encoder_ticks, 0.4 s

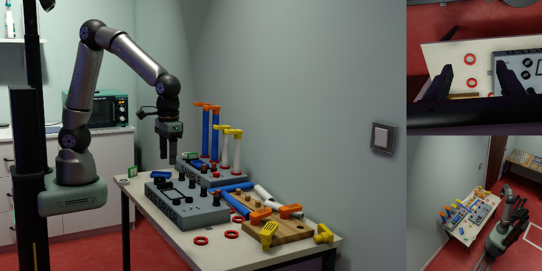R joints 33 10 -29 113 5 59 -64, 255 -362 301, 0 0 -100, 0 100 0, 61. Torso joints 517. Base. Camera -244 -1530 662, 46 86 -22, 88 -47 2
2426,2156,1722,3330,2108,2719,1317,61,517,0,0,2048

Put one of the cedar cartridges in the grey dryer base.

2340,2170,1773,3382,2110,2652,1449,42,517,0,0,2048
